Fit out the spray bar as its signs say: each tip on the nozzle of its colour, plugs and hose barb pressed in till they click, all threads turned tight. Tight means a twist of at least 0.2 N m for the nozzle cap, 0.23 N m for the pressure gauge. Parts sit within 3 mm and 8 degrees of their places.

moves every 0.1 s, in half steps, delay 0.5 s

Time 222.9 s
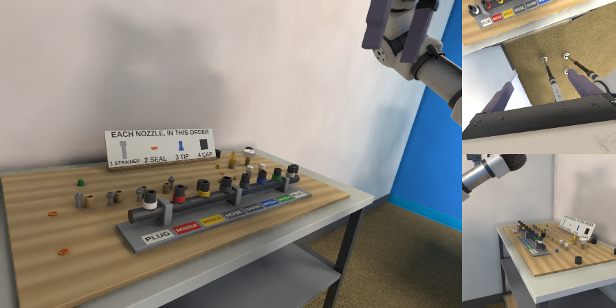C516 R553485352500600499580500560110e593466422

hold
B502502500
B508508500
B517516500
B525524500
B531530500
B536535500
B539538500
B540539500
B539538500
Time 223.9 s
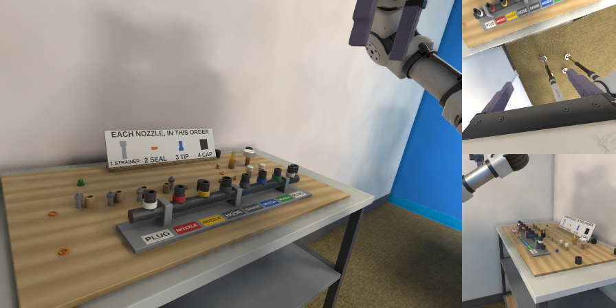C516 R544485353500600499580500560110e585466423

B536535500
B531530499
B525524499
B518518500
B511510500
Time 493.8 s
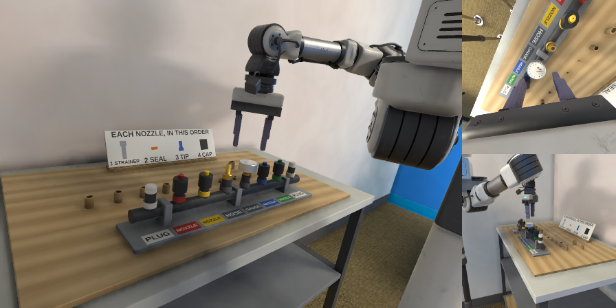C516 R515536407500600500400500505054e600478439

hold
hold
hold
hold
hold
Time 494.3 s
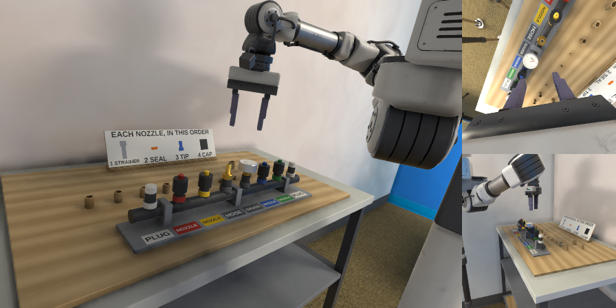C516 R512527410499600500400499508054e597478440

hold
hold
hold
hold
hold
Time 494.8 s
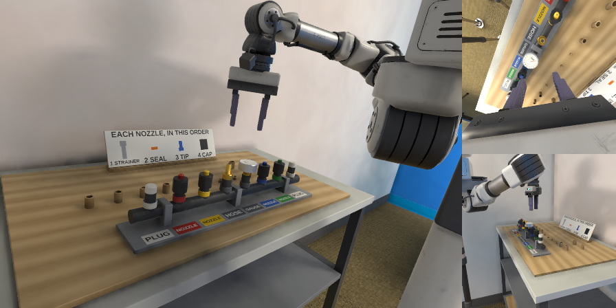C516 R512527410499600500400499508054e597478440

hold
hold
hold
hold
hold
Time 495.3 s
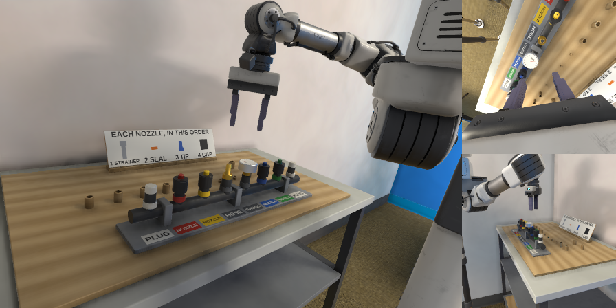C516 R512527410499600500400499508054e597478440

done
